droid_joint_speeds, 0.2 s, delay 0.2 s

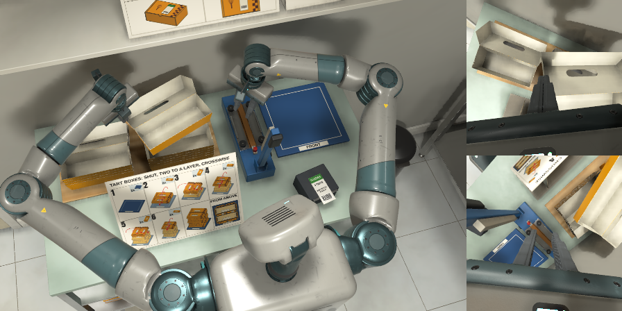R joints 102 28 -87 100 -82 91 -58, 609 -79 365, 8 7 -99, 75 65 11, 34. L joints 96 48 -87 99 82 -85 82, 697 290 325, 30 -2 -95, 48 -86 17, 0. Torso joints 850. Base. Camera -165 203 1578, 45 -15 -88, -26 -97 3

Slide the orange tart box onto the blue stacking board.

[-0.01, -0.26, -0.03, -0.21, -0.06, -0.02, 0.32, 0.73, 0.03, -0.20, 0.03, 0.06, -0.02, -0.12, 0.38, 1.00, 0.000, 0.000, 0.000, 0.00]
